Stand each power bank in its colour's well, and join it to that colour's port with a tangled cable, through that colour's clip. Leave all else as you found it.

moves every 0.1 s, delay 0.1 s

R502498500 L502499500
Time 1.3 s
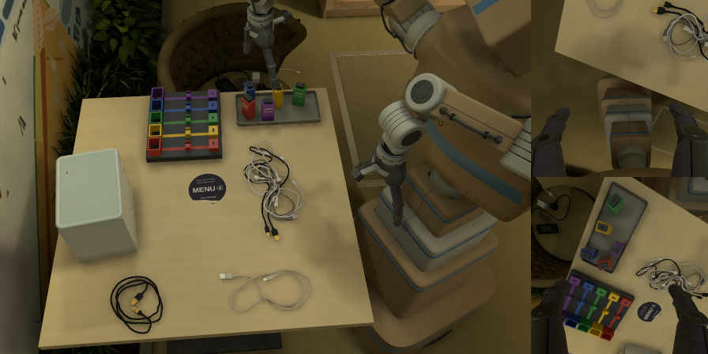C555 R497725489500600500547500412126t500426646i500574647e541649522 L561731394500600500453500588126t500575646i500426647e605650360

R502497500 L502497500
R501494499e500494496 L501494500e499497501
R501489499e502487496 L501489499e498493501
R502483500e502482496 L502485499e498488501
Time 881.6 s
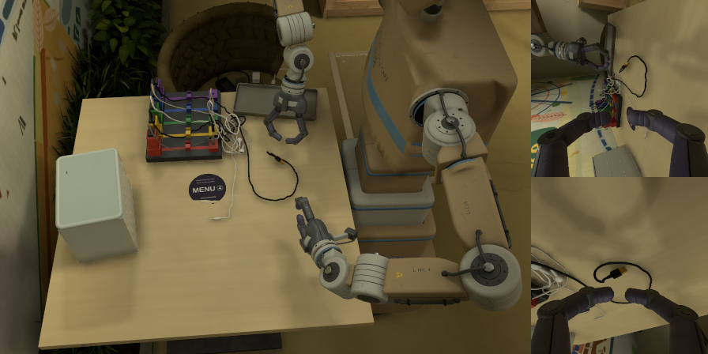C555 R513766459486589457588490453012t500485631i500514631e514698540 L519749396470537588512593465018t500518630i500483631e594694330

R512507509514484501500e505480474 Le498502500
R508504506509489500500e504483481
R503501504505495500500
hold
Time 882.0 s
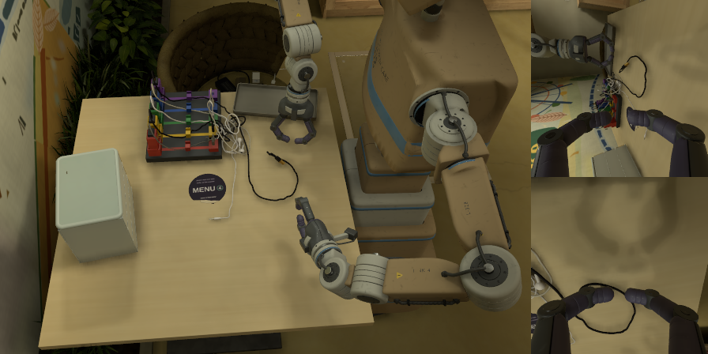C555 R519771463495598478598500480012t500485631i500514631e515688529 L519750396470537588512593465018t500518630i500483631e594694330

R501499501
hold
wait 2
L501498502
hold
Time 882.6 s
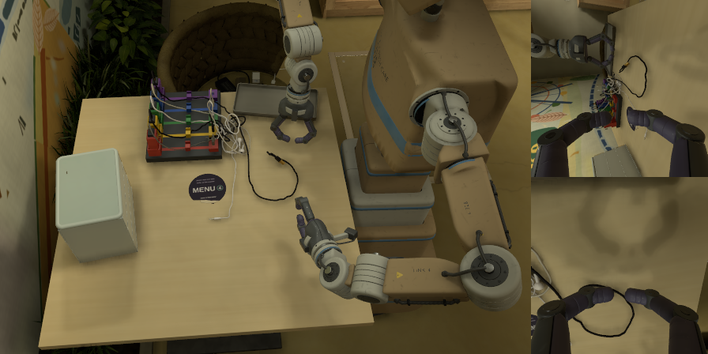C555 R520771464496598480598500481012t500485631i500514631e516687528 L519749396470537588512593465018t500518630i500483631e594694330

L501498502
hold
hold
R500499501500496501500
R498498500500491502500
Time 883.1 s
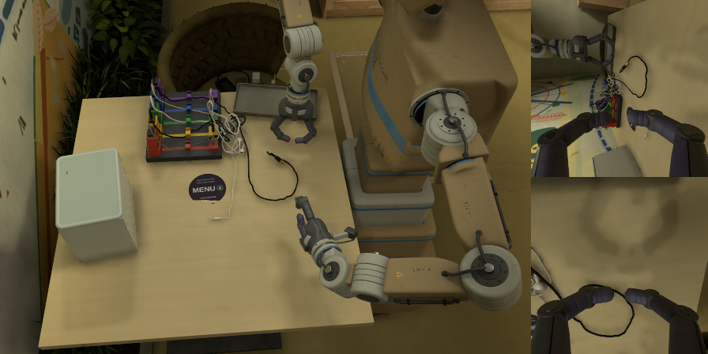C555 R520771463496598480598501481012t500485631i500514631e516687528 L519749396470537588512593465018t500518630i500483631e594694330

R496498498500485504500
R494498497499479506500
R493497497499475507500
R492497497500473508500
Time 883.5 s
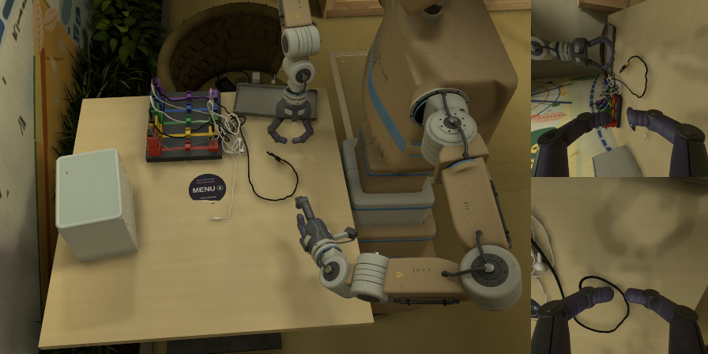C555 R517771462495598479600506502012t500485631i500514631e516686528 L519749396470537588512593465018t500518630i500483631e594694330

R492498497500473508500
R492498496499474508500
R492498497500474508500
R492497497500473508500
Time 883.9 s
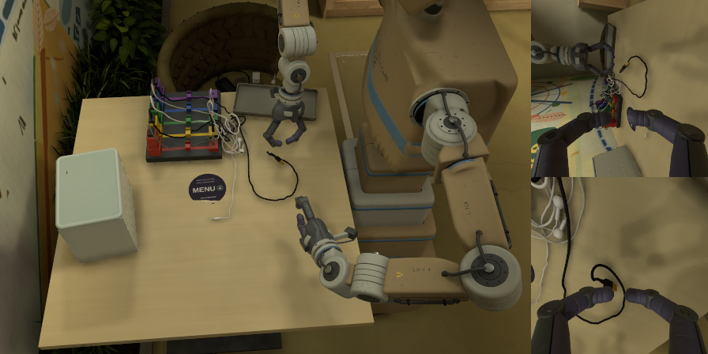C555 R513770460492597476587518546012t500485631i500514631e516684528 L519749396470537588512593465018t500518630i500483631e594694330

R492497496499473508500
R492497497499473508500
R492497497500475508500e502491498
R493498497500477507500
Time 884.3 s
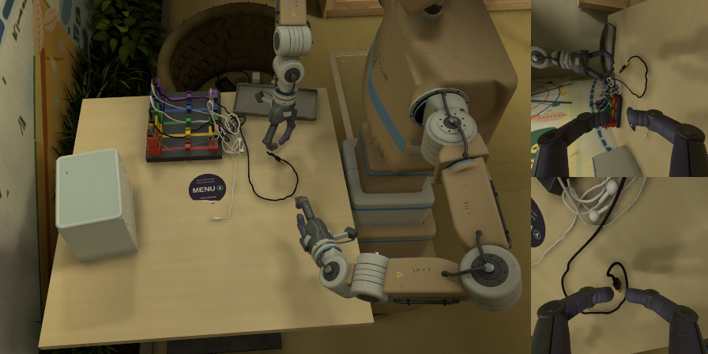C555 R509770459491596473563526573012t500485631i500514631e516681528 L519749396470537588512593465018t500518630i500483631e594694330

R495498498500482505500
R497498500500489503500
R499498501500495502500
hold
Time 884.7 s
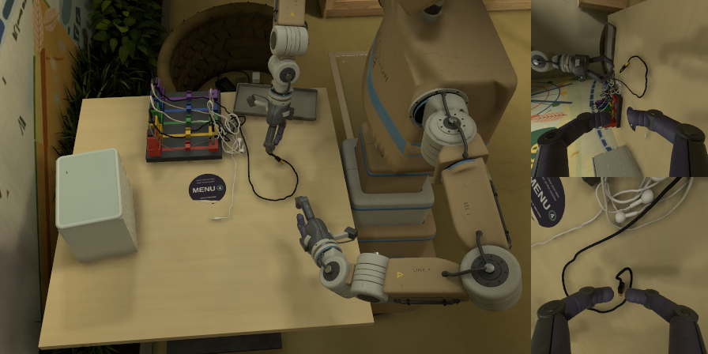C555 R506769458492595471538530588012t500485631i500514631e517679527 L519749396470537588512593465018t500518630i500483631e594695330

R501499501499500500500
hold
hold
R501503500
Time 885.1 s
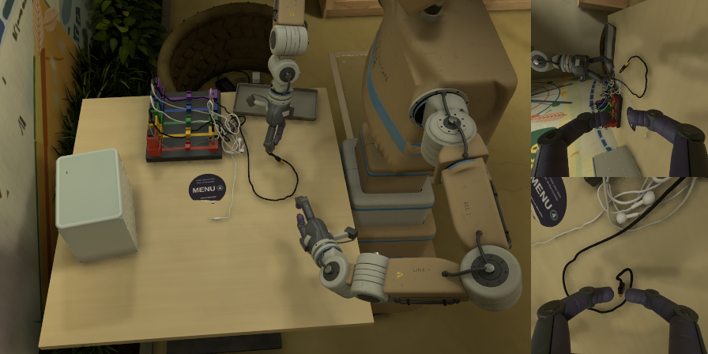C555 R506769458491595470537531588012t500485631i500514631e517679528 L519749396470537588512593465018t500518630i500483631e594695330

R502508499
R502512498
R501512498
R501511498
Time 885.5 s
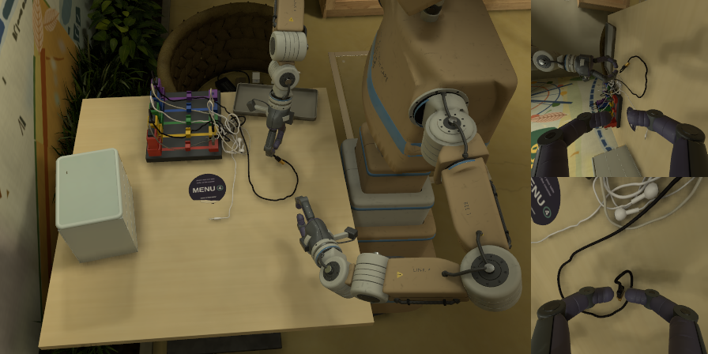C555 R507774457492595470537531588012t500485631i500514631e517681526 L519749396470537588512593465018t500518630i500483631e594695330

R500508499
R500506499
R500504499
hold
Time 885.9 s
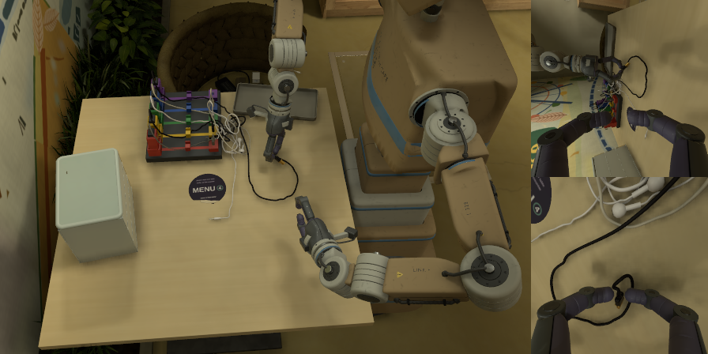C555 R506778456492595470537530588012t500485631i500514631e517685525 L519749396470537588512593465018t500518630i500483631e594695330

R501499501
hold
hold
hold
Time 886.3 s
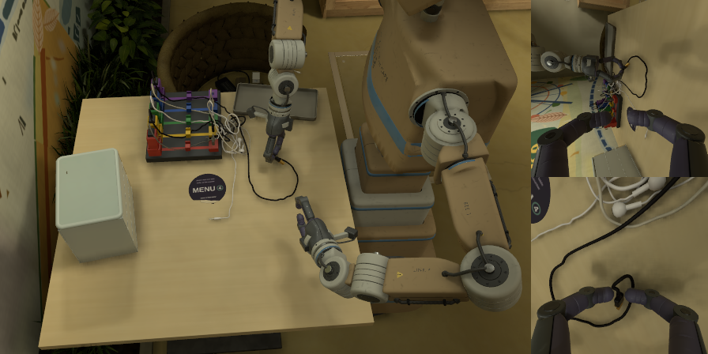C555 R506778455491595470537531588012t500485631i500514631e517685525 L519749396470537588512593465018t500518630i500483631e594695330

hold
R500499501
R500499502
hold
R501498501
hold
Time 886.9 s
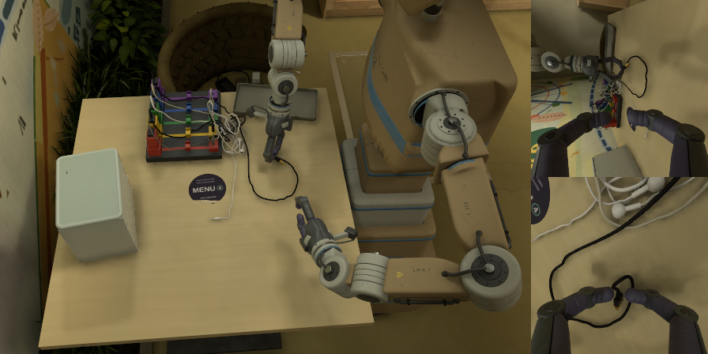C555 R506778456491595470537531588012t500485631i500514631e517685525 L519749396470537588512593465018t500518630i500483631e594695330

hold
hold
Rt500506499i500495500
hold
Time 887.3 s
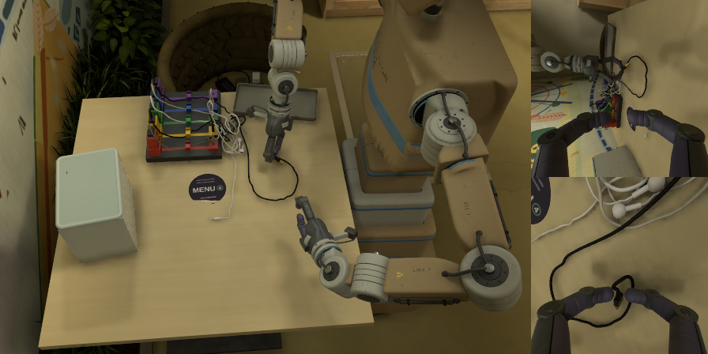C555 R506778456491595470537531588012t500485631i500514631e517685525 L519749396470537588512593465018t500518630i500483631e594695330

Rt500506500i500495500
Rt500504500i500495500
Rt500503498i500493496
Rt500512491i500479485
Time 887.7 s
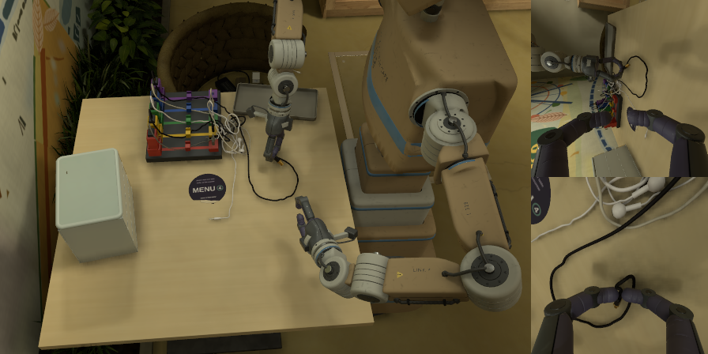C555 R506778456491595470537531588002t500491631i500510632e517685525 L519749396470537588512593465018t500518630i500483631e594695330

Rt500520483i500469472
Rt500522481i500467469
Rt500521483i500468471
hold
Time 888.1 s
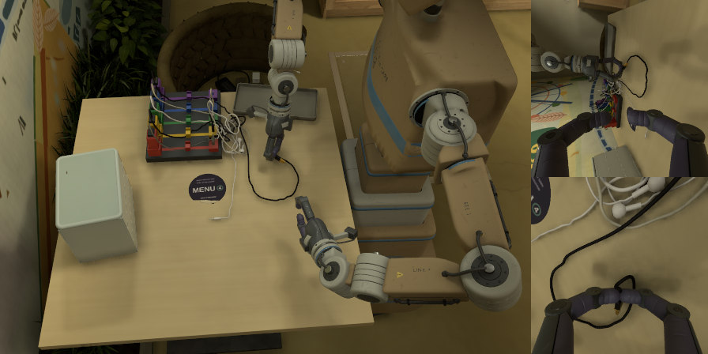C555 R506778456491595470537531588000t500493628i500507629e517685525 L519749396470537588512593465018t500518630i500483631e594695330

hold
Ri500468470
Rt500521482
hold
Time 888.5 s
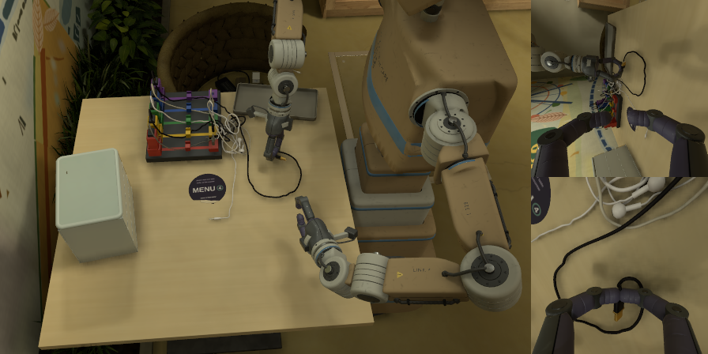C555 R506778456491595470537531588000t500494629i500506630e517685525 L519749396470537588512593465020t500519630i500482631e594695330

hold
Lt500502500i500498500
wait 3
R501498501
R501496501
R501491501
R501486501
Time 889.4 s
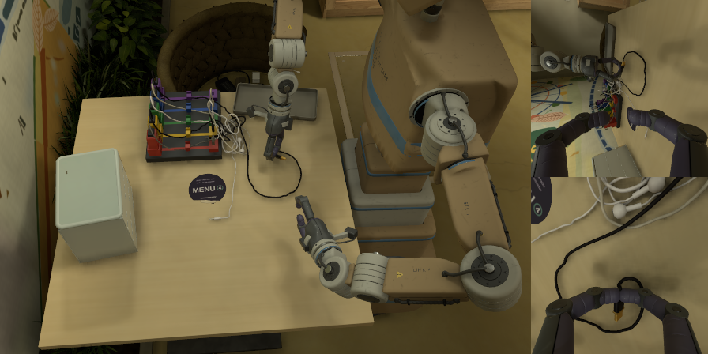C555 R506777456491595470537531588000t500494629i500506630e517685525 L519749396470537588512593465022t500520630i500481631e594695330

R501481501500501500500 L501499504499502502500
R503476501500504498500 L500499509499505505500
R505476502500510496500 L500500518498509511500
R507481502500517494500 L499501527497514517500
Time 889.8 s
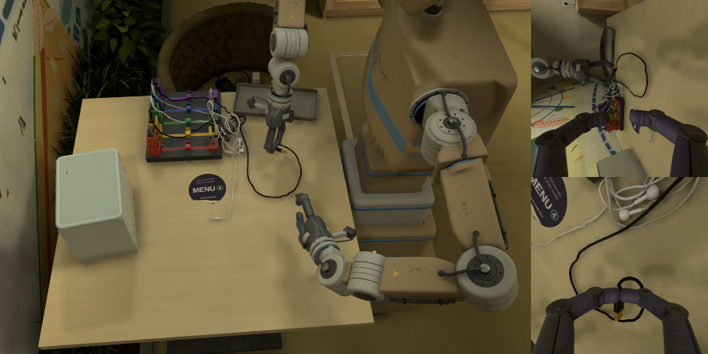C555 R507768456492595471542530586000t500494629i500506630e517680526 L519749399473536589504593464022t500520630i500481631e592695330

R509487502500522492500 L498502533497517521500
R511492502499526490500 L497503537497519525500
R512495503499529490500 L498503538498519526500
R512495503500529490500 L498502538499519526500
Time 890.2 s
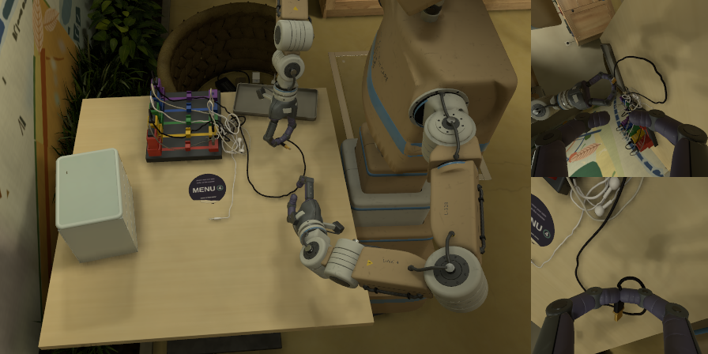C555 R511764456494596472573524565000t500494629i500506630e517678527 L518751413486532594464586465022t500520630i500481631e580697331

R513494502501529490500 L499503539500519526500
R513495502501529490500 L498503539501518526500
R513495502500529490500e500502498 L499504540502515523500e463508515
R512495503500527491500 L500506541502511518500e465509517
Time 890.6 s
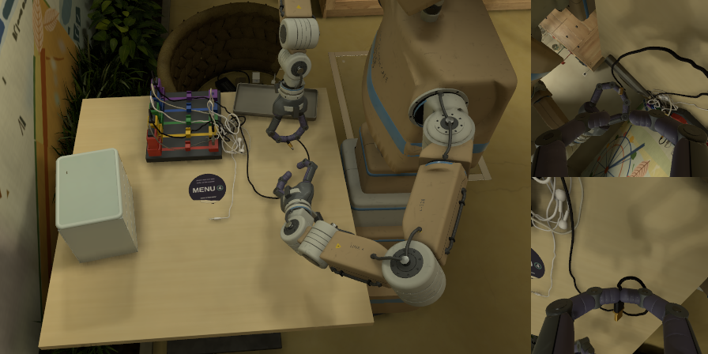C555 R516762457496597474596511526000t500494629i500506630e517680526 L518753431501528596426565482022t500520630i500481631e564702336

R509496503501521493500 L501507535501506511500
R507497502501516495500 L502506527500503505500
R504497501500509497500 L502502515
L501500507
